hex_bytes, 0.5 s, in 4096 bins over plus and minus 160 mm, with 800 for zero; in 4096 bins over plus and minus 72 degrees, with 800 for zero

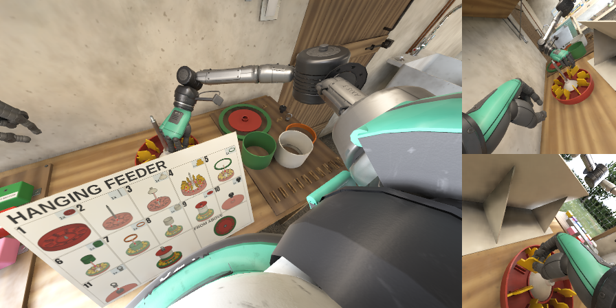R -151 415 325, -5 99 -10, -42 -11 -90, 0, tips 15 39 124, 24 53 125, 6 53 125, -10 42 56, -22 42 51. L -476 279 260, 25 94 23, -70 34 -62, 5, tips 15 -33 125, 16 -61 126, 6 -44 75, -10 -40 66, -22 -39 60. Base. Head -31 50. Camera 519, 2 80 60, 100 -3 0

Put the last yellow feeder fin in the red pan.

8337FE8C881882D83EFFF800800800800800800800800800800800800800800800800800800800800800F42800800800800800800800800800800800800800800800800800800800800
